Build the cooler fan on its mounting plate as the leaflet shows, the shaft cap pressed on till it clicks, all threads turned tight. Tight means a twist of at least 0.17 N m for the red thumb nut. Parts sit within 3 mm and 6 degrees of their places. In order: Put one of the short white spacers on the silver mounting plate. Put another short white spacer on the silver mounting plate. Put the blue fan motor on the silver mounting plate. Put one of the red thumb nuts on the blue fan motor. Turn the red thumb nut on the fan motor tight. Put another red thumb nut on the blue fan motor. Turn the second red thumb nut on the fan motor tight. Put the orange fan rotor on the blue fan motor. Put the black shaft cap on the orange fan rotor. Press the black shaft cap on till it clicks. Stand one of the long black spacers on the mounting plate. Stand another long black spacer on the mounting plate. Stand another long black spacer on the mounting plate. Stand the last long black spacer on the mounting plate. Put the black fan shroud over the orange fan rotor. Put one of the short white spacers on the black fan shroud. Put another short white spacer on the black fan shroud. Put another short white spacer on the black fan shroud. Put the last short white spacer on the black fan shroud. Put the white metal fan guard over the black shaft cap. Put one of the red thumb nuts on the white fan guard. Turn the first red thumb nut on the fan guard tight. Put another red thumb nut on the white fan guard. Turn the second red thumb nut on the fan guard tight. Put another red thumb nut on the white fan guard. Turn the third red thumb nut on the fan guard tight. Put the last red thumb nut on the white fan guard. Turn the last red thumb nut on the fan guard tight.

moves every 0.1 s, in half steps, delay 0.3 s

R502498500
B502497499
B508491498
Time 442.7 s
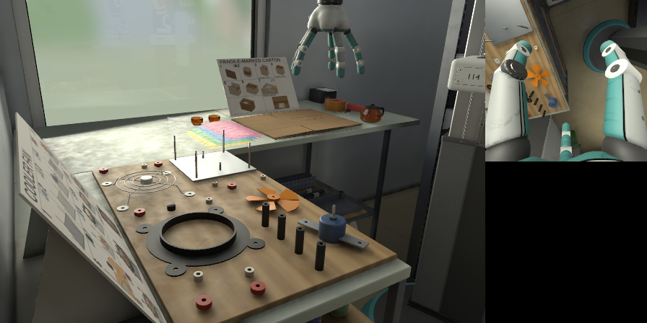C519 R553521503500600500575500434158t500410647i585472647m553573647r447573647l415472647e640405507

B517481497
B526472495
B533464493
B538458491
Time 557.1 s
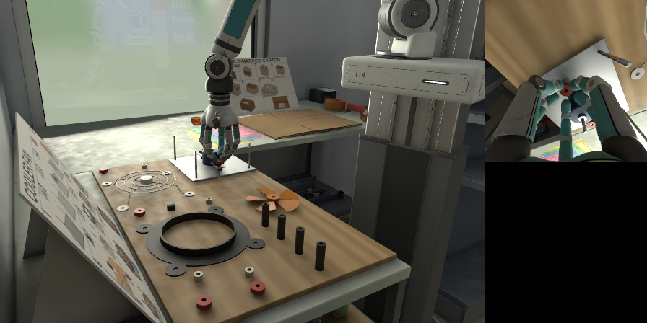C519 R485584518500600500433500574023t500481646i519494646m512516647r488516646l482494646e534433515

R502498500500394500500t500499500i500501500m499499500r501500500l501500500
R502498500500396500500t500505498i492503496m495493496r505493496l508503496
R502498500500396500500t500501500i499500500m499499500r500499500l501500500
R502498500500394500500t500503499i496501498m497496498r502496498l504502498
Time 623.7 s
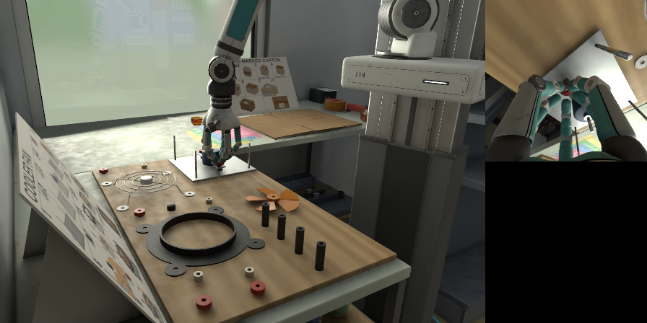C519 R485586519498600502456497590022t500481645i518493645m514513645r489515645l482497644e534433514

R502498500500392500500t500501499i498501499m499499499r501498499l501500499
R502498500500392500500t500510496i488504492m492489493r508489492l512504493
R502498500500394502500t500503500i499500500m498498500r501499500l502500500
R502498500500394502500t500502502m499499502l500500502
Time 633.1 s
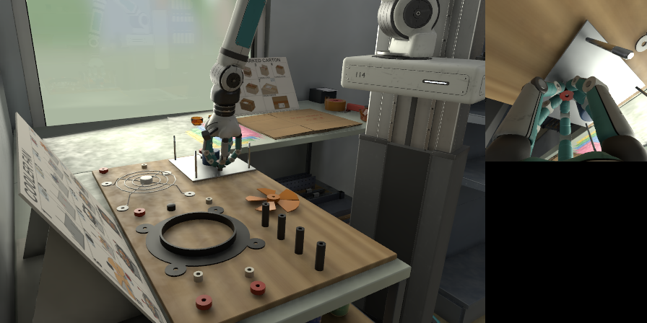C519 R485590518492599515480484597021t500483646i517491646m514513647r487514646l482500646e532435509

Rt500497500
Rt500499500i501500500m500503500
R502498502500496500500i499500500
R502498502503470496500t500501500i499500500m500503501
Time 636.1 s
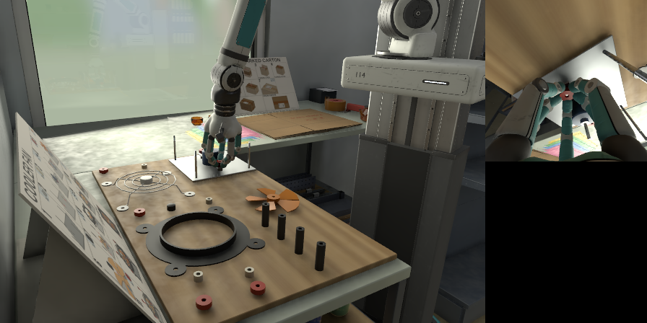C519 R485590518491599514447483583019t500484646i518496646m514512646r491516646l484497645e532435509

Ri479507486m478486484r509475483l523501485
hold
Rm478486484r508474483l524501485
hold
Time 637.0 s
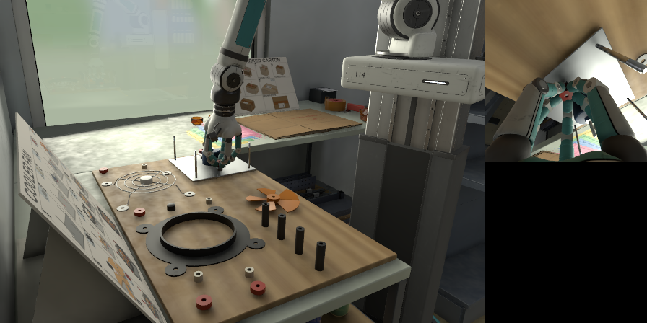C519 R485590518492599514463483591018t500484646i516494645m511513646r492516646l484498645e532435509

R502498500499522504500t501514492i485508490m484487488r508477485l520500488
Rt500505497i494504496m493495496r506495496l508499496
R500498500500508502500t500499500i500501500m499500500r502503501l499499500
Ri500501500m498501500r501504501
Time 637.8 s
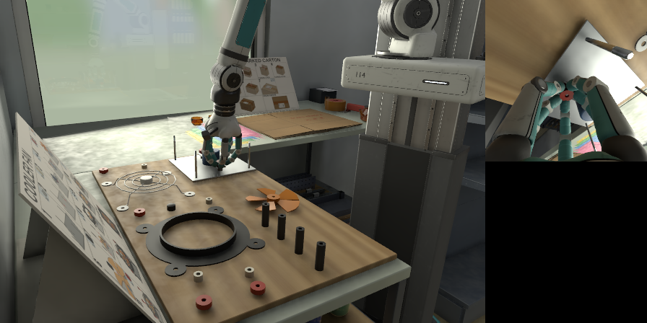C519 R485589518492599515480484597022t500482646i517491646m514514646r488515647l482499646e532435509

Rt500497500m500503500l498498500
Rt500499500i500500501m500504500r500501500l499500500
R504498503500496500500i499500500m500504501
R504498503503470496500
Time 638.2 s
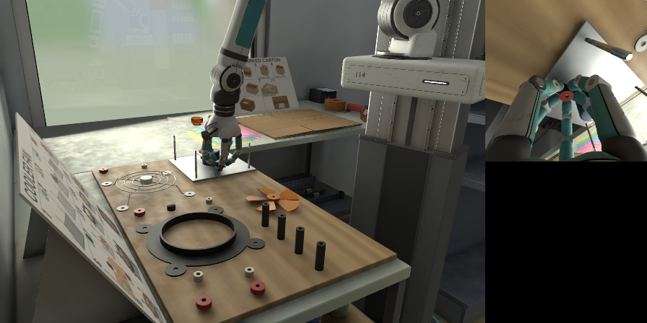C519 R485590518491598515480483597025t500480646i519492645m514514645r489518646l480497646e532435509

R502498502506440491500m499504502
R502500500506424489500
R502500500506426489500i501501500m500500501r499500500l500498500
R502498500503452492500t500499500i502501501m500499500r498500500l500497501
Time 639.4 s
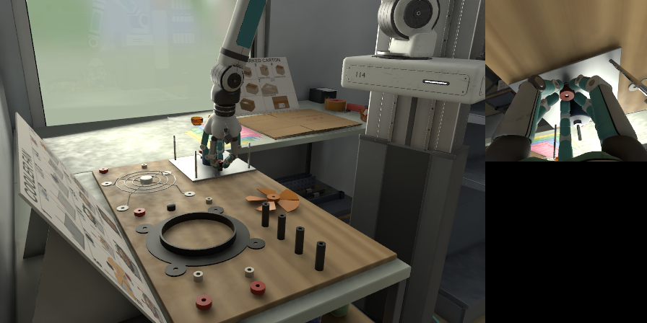C519 R485589518491598515429483568023t500481647i521493647m512516647r487515647l482494647e532435509

Rt500513492i482506490m488484489r512485489l517505489
Rt500518488i474508484m483477482r517478482l524508482
Rm483479483r516479483l523508483
R502498502500508502500t500517490i474509484l522508485
R502498502500516502500
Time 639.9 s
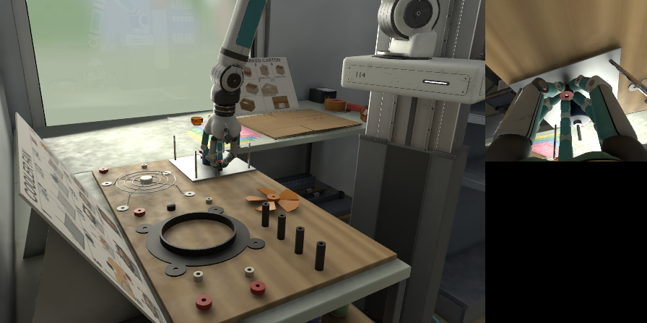C519 R485590518492598515429483568019t500484646i521493646m512514646r488514646l484495646e532435509

R500498500500518502500t500515492i477509486m484482486r514481486l520507487
R500498500499520504500t500512494i480509489m486486489r511483489l516505490
R500498500499520504500t500514493i478510487m483484487r512481487l519505488
R500498500499520504500t500516491i477512485m481483484r513478484l521505486
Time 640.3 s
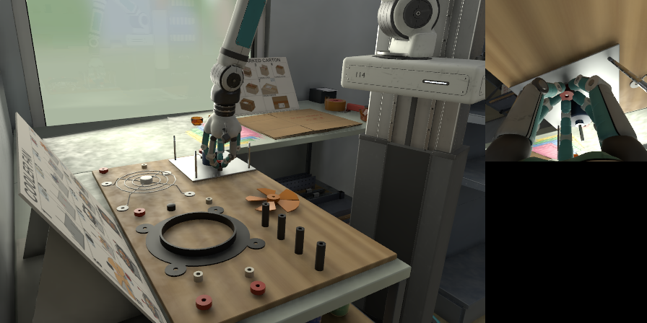C519 R485590518492599514435484574019t500484646i520492646m513513646r490515646l485496646e532435509

R500498500500520502500t500517490i477513484m480482483r513477483l523505485
R500498502500520502500i478514484m479482483r512476483l523504485
R500498500499520504500i479509486r511476483l523503485
R500498500499520504500
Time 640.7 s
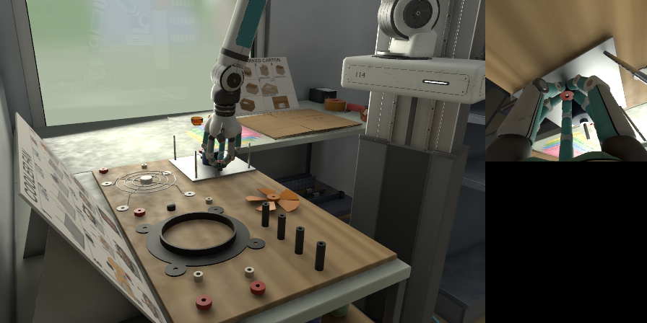C519 R485590518492599514447483583019t500484646i518495646m513513646r491516646l484497646e532435509

R502498500500514502500i480508487m478483483r509474483l523502485
hold
R502498500i483509488m478484483r508474484l524500485
hold
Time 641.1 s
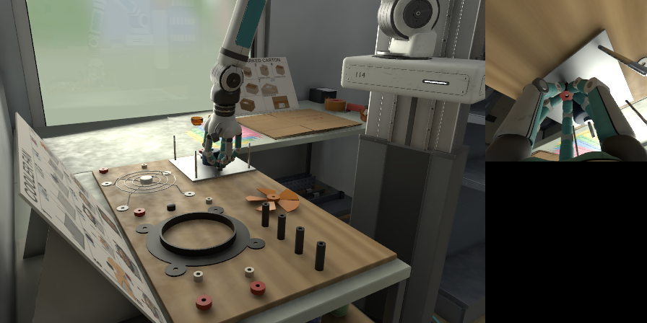C519 R485590518492599514457483589019t500484646i516495645m513513646r492516646l484498646e532435509

R502498500502502502500i483510488r507473483
R502498500500510502500
R502498500499516504500m477485483r507473483l525499485
R502498500499520504500
R502498500499522504500i484511489r508473482
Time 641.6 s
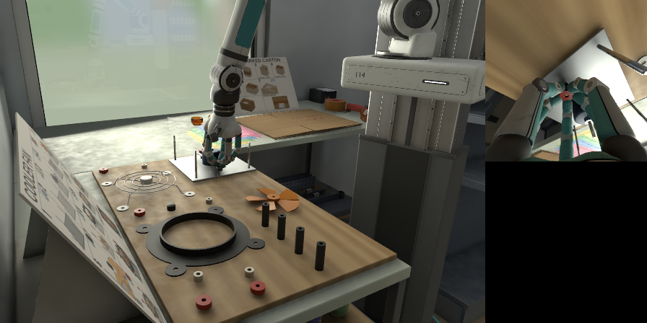C519 R485590518492599515458483589019t500484646i516495645m512513646r491516646l484498646e532435509

R502498500499524504500i484512488m476485483r512478484l525497485
R502498500499522504500t500513493i486508491m481486486r511483488l521499488
R500498502499514504500t500505497i495504497m492495496r504493496l508499496
R500498502500508502500t500499500i500501500m499500500r499500500l499499500
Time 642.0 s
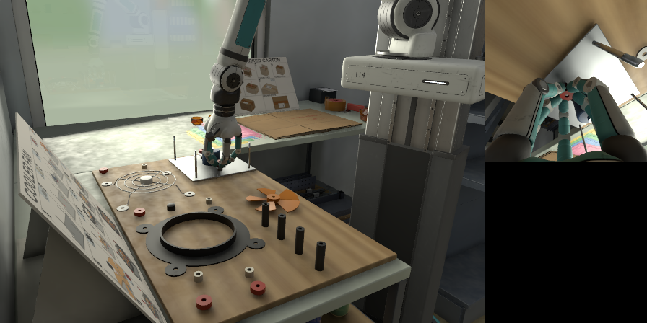C519 R485590518492599515471483594018t500485646i516494645m512513646r487510645l484499645e532435509

Ri500501500m499501500
Ri500501500r499500500l499498500
Rt500499500i501502500m499502500r499500500l499498500
Rt500498500i503501499m500503499r498501499l498498500
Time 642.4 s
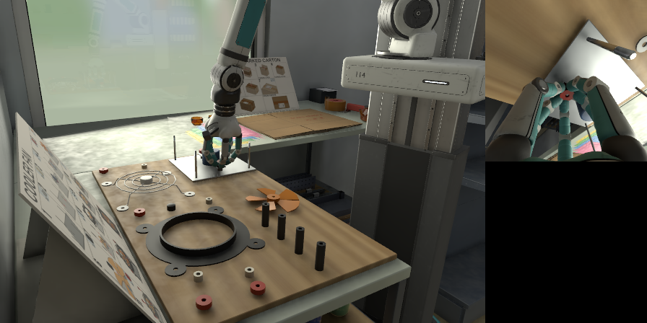C519 R485590518492599515479484596020t500483646i517492646m515513647r487512646l483500646e532435509

Rt500497500i504501499m501503499r497501499l497498500
Ri503501499m501504499l498499500
Rt500498499i501500500r499501500
R502498500500496500500i499500500m501505501
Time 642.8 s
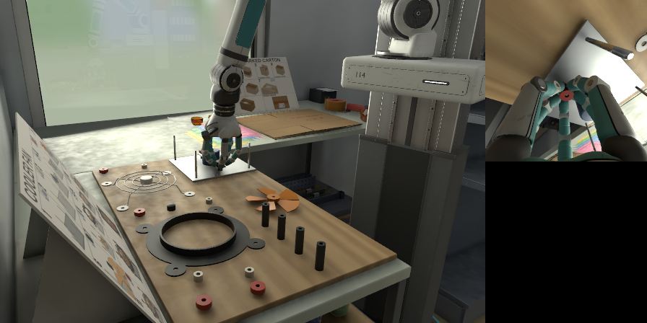C519 R485590518492598515480483596023t500481646i519492645m514514646r485513646l480498646e532435509

R502498502503470496500t500501500i498500500
R502498502504440490500i498501500m501505502
R502500500506426489500t500500501m500502501
R502498500506426489500t500498500i501500501m499500500r502502500l500498500
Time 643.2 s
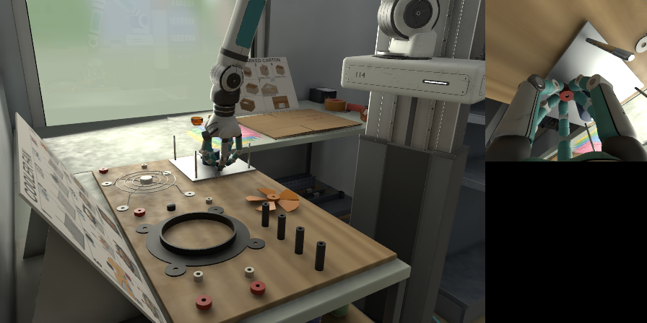C519 R485590518491598515476483596026t500479645i520493645m515516645r484514646l479497646e532435509

R504498501503450492500t500498500i501500501m499499500
Rt500499500
Rm499499500r501502501
R502498500500500500500i501499501r502503502l500498501
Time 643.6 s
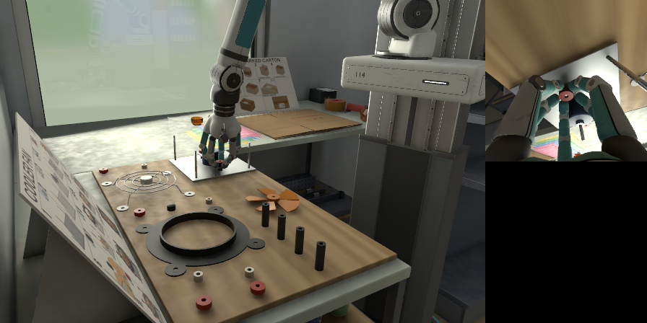C519 R485590518492599515430484569028t500479646i521494646m515519646r485515645l480496646e532435509

Rt500504500m497497500r504500501l504499500
Rm495495500r505499500l504500500
Rt500504500m497497500r505497500l504501500
Rt500504501m500501500r501501500l504501501
Rt500501499i496501498m497497498r504498498l503501499
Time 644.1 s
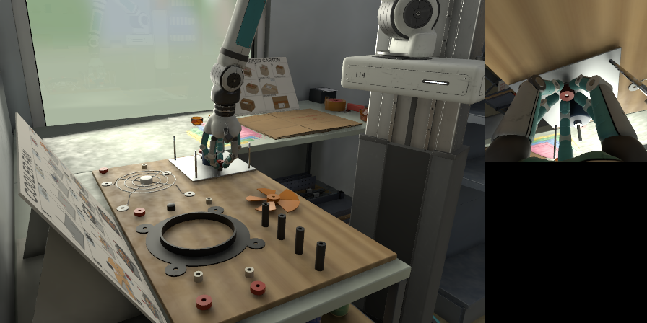C519 R485589518492599515429484568023t500481646i522493647m512516647r487515647l482494646e532435509

Rt500508495i487504493m491488492r509490492l512504492
Rt500514491i478507488m485480486r514481486l520507486
Rt500516490i475508484m483478483r516479483l523508483
R502498502500506502500t500515491m484480484l522508485
R502498502500514502500i476509485r516480484
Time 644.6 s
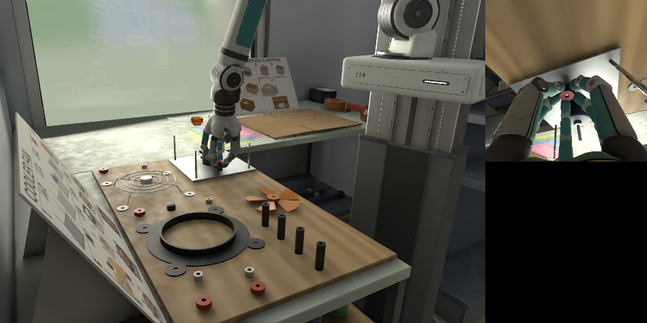C519 R485590518492599515429484568020t500484645i521493646m512515646r488514646l484495646e532435509

R502498500500520502500t500513492i478509486m485483486r514482486l519507487
R502498500502520502500t500510495i483508490m487488490r510485490l515506491
R502498500501520504500t500511493i481510488m484486488r511482488l517505489
R500498500499520504500t500513492i479512486m482484486r512480486l520505487
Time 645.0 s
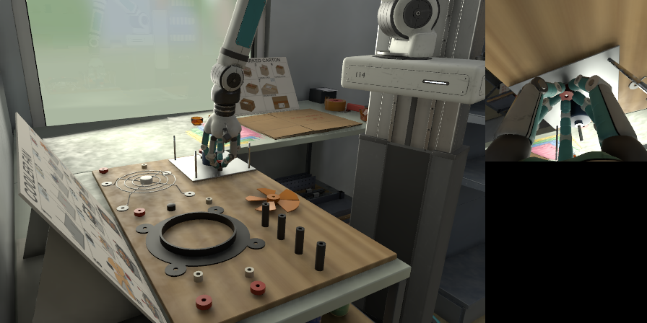C519 R485590518491599514433484573019t500484645i520492646m512513646r489514646l484495645e532435510

R500498502500520502500t500515491i478513485m480483484r513477484l522505486
R502498500500520502500i479510486r512477483
R502498500499520504500i483506489m479484484r511477484l522504486
R502498500499520504500m478484484r510476484
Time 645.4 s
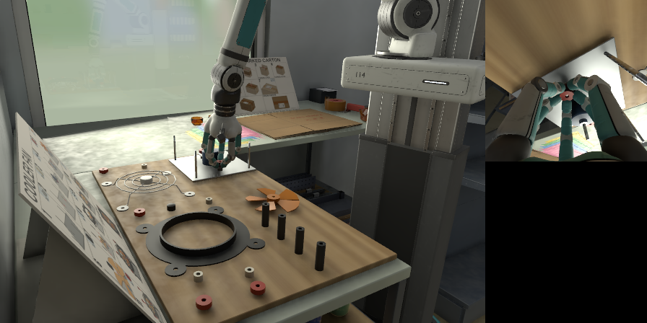C519 R485590518491599515445483582019t500483645i517496645m514512646r491515646l484496645e532435509

R502498500500514502500
Ri484508490m478485484r508475484l523502486
hold
Rl524501485
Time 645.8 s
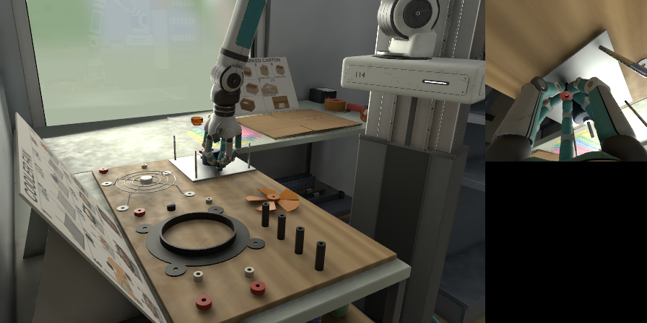C519 R485590518492598515457483589019t500483645i516494644m513512646r492516646l484497645e532435509

R502498500500502502500i485509490m478486484r507474483
R502498500500510502500
R502498500497516504500
R502498500497520504500m479486485r506474484l524500485
R502498500499522504500t500516491i486510491l525499485
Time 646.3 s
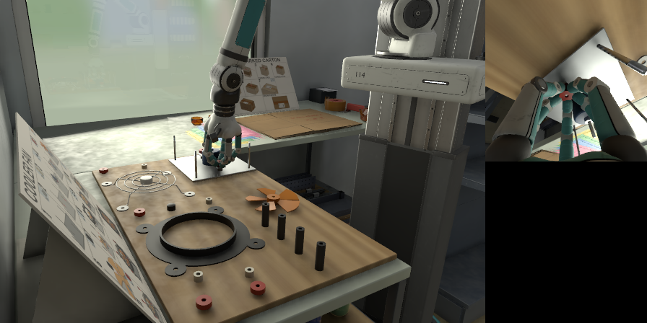C519 R485590518492599515458483589018t500483645i516494644m512513646r491515646l484497645e532435509

R502498500499522504500i486511491m478486485r507473483l525498485
R502498500499522504500t500513493i488507493m483486488r509483488l520500488
R500498500499516504500t500505497i495504497m493495496r504494496l508499496
R500498500t500499500i500501500m499500500r501502501l499499501
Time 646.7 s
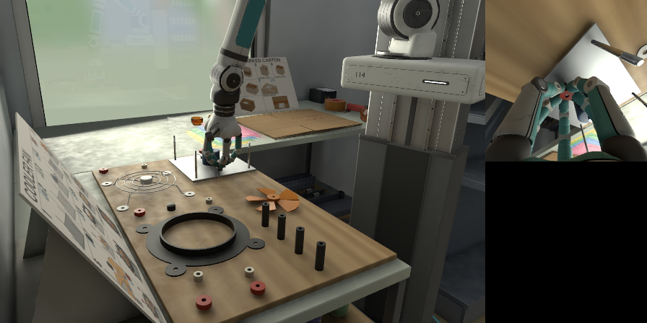C519 R485590518492599515471483594018t500484645i516493645m512513646r487510645l484499645e532435509

Rm499501499r500501500
Rt500499500i501501500r500501500l499498500
Rt500499499i501501499m499501499l499498499
Rt500498499i502501499m499502499r500501499l499498499
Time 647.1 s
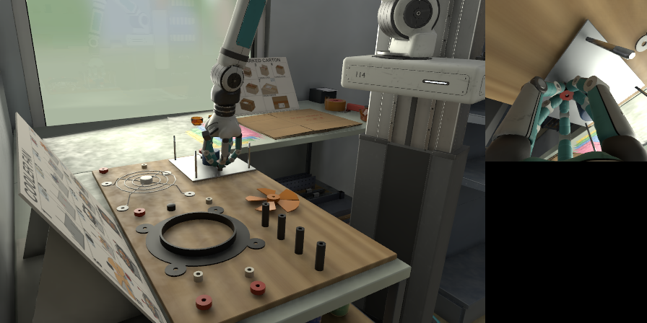C519 R485590518491598515479483596021t500482645i517492645m514514646r487513646l482500646e532435509

Rt500499500m499502500
R502498500500496500500
R502498500501470496500
R502498502504442490500i499500500m499502500
R502498502506426489500i498501500
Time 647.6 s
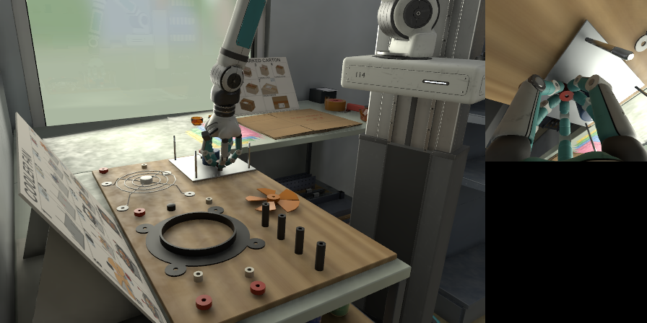C519 R485590518491598515479483596023t500481645i519492644m514514646r486514646l481498645e532435509

R502498500508424489500m500499500
R502498500505450493500m500499500
R504498501503480496500
Ri496498500
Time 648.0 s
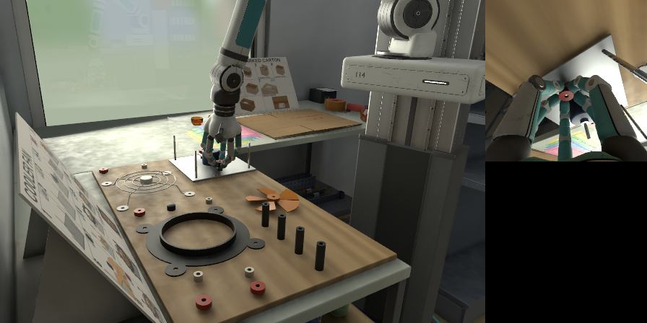C519 R485590518491598515435483574024t500480645i519494645m513516646r486514646l480497645e532435509

Rt500499501i502497501m499501501r502504501l499497501
Rt500502501i502497501m497498501
Rt500503501
Rt500504501m499501500
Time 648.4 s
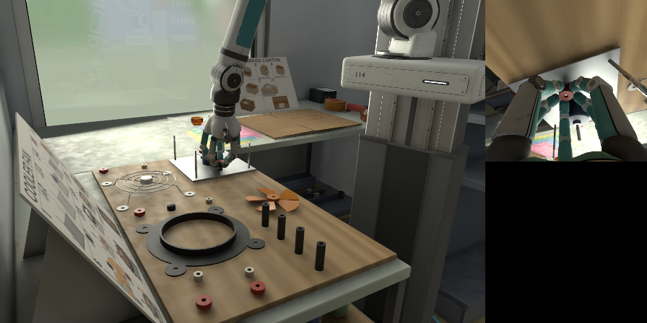C519 R485589518491598515428483568024t500480645i520495646m513515646r485514646l480496645e532435509

Rt500505500
Rt500503498i496502498m495494496r504498498l504501498
R500500502t500509494i486505493m489485491r509489493l514504493
Rt500515490i478507487m484478484r514482486l522507487
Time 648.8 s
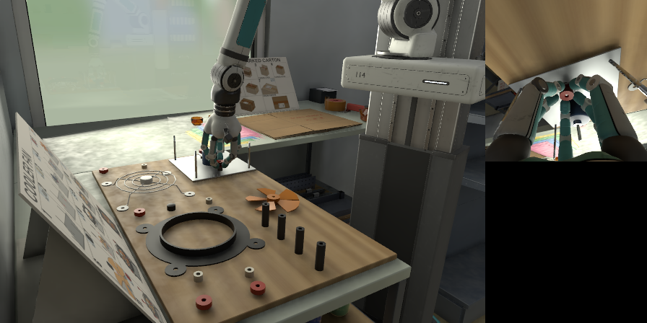C519 R485589518491598515429483568023t500483647i522493646m513517647r486516646l479494646e532435509

Rt500517489i477508485m483478483r515481485l520507487
R502500502500508502500t500516490r515482486l519507488
R502498502500516502500i477509485m484480484l518507488
R502498502500520502500r514482486
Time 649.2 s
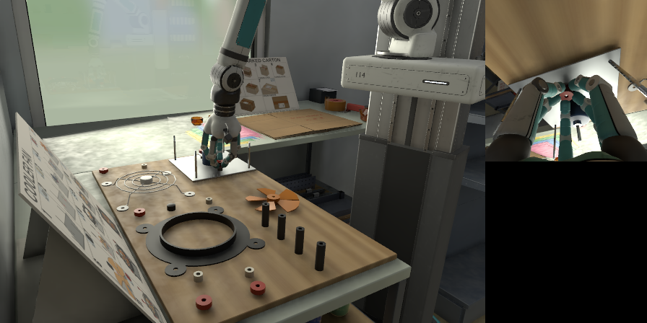C519 R485590518491598515428483568019t500484646i520493646m511514646r488514645l484494644e532435509

R502498502499520504500m482481484
R502498502499520504500
R500498502500520502500i478512485r511480486l518504489
R500498502500520502500
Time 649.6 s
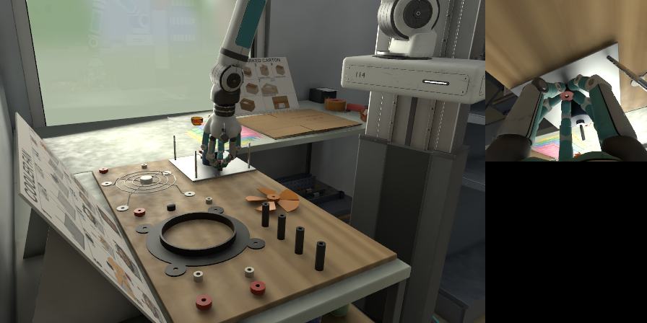C519 R485590518492599515437483575019t500484646i520491645m513512646r489515645l484496644e532435509

R500498502499520504500i479515485m479483484r509479486l518503489
R502498502499520504500
R502498500499520504500i486509490m478485484r508478486l519502489
R502498502500514502500
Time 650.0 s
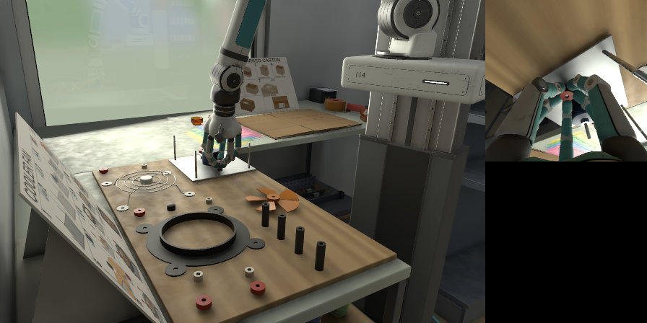C519 R485590518492599515448483584019t500484646i518492645m514511646r491516645l484497644e532435509

Ri486509491m476486484r507477486l520500488
hold
Ri487510491m475487484r506476486l520499488
R502498500500504500500
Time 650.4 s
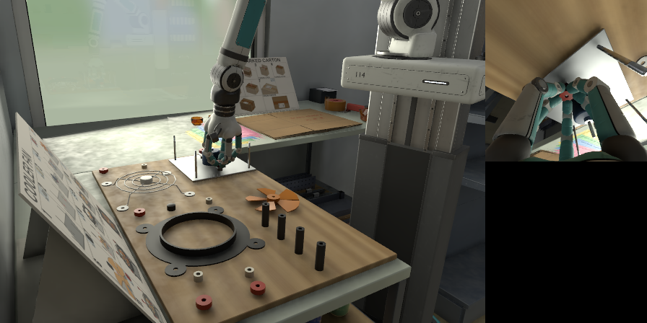C519 R485590518491599515457483589019t500484645i515494644m514511646r491516645l484497644e532435509

R502498500500510502500
R502498500499516504500t501517490i488511491m475487484r507475485l521499488
R504498501497520504500
R502498500497522504500t501516490i488512491m475487484r507475485l522498488
R502498502499522504500t501516490m477485483r509480486l521496488
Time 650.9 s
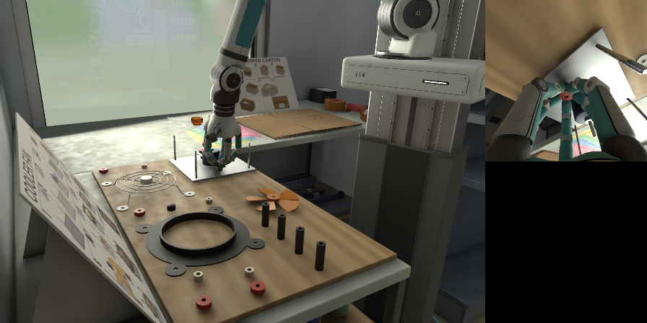C519 R485590518491598515463483591019t500484645i515494644m513512646r489515645l484497644e532435509

R502498502499522504500t501513493i489508493m482485487r508485490l517500491
R502498502500516502500t500505498i496505498m492495496r503494497l507499497
Rt500500499i500501500m499500500r499500500l500499500
Rt500500499i501502500m499501500l499499500
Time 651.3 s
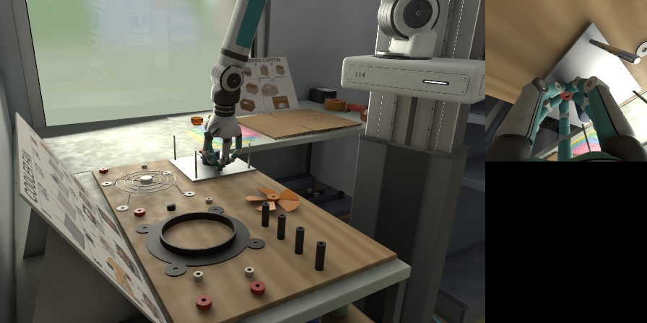C519 R485590518491599515476483596018t500484645i515492644m512513647r487512644l484498644e532435509

Rt500499500m499502500r498500500
Ri501502499m499502499l499499499
Rt500499500i502502499m499502499r499501499l499498500
Rl499498500
R502498500500498500500m499503500
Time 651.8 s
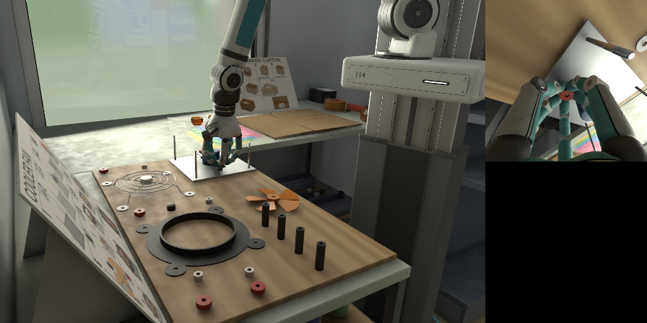C519 R485590518492598515479483596022t500482646i517491644m514514647r486513645l482498644e532435509

R502498500503472496500i501502500
R502498502504440490500m498503500r500499501
R502498502506424489500i499500500m499501500r501499500l501501500
R502498500506424489500i499499500l502501500
R502498500505450493500m501499500
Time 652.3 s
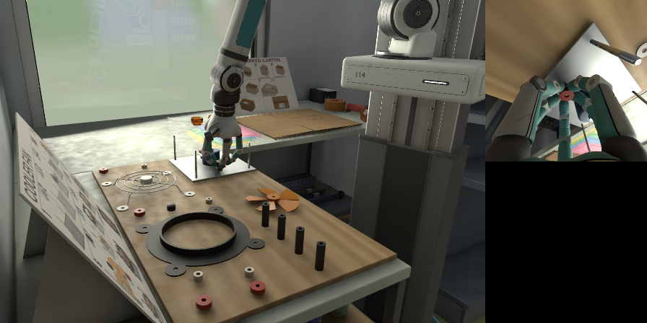C519 R485590518492598515466483592024t500481646i519493644m513516647r485514644l481496644e532435509

Rr501499500
R500498500500496500500
Rt500500501i506500503m499499500r501505502l497497502
Rt500503501m496497500
